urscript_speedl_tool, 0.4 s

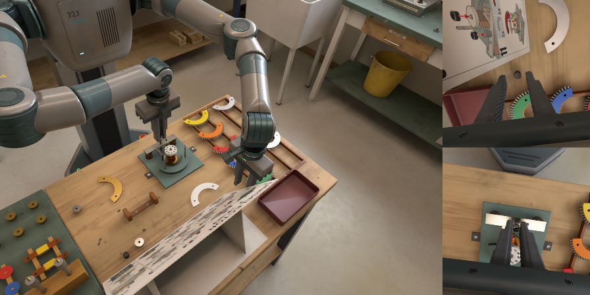R -142 739 673, -4 100 5, 75 0 67, 12. L 134 767 507, 0 100 0, -67 0 74, 35. Base. Camera 821, 7 76 65, 100 -9 0

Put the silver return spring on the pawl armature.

speedl(in_tool([-0.003, 0.001, 0.024, 0.00, 0.00, 0.00]), a=5) # right
rq_move(237) # right
speedl(in_tool([-0.005, 0.003, 0.028, 0.00, 0.00, 0.00]), a=5) # left
rq_move(184) # left
set_base([0.000, 0.000, 0.000])
